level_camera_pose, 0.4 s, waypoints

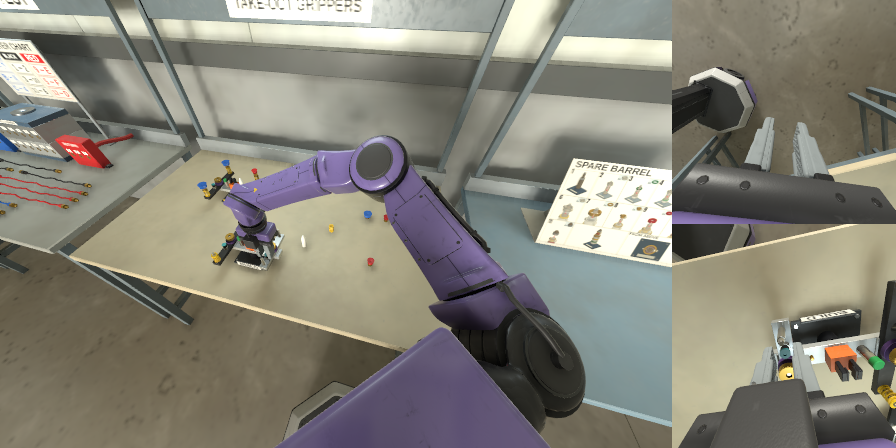R -215 570 391, 0 100 -1, -97 0 25, 23. L -522 448 -32, 0 100 0, -72 0 70, 26. Base. Head -30 48. Camera 669, 0 75 66, 100 0 0
R446643348500600499403500525023 L370612242500600500428500570026 B500500500 E500500

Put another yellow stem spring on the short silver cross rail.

R457635357500600500403500525043
